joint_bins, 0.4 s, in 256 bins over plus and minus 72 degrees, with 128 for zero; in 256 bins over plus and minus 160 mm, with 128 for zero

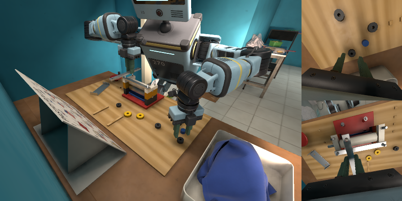R joints 141 20 -83 102 -73 100 -86, 454 -42 189, 0 -1 -100, 16 99 -1, 17. L joints 138 45 -106 83 -80 84 84, 602 312 63, 0 0 -100, -74 67 0, 39. Torso joints 266. Base. Camera 1002 401 470, -72 -42 -55, -51 86 2

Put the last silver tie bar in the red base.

128 127 134 135 130 131 89 0 128 128 128 128 128 128 128 90 127 128 128 128
